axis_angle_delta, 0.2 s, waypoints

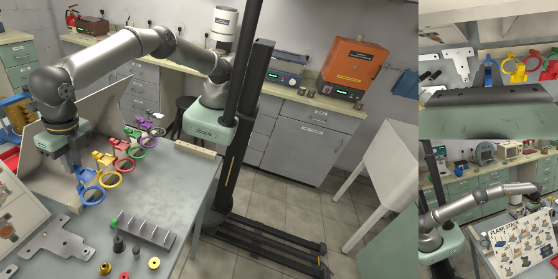R 226 683 154, 3 1 -100, -1 -100 -1, 13. Base. Camera -189 986 591, 18 -79 -58, -94 -32 14

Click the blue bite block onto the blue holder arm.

position: 0.0 0.0 -0.1; gripper: 0.0
base: 0.0 0.0 0.0
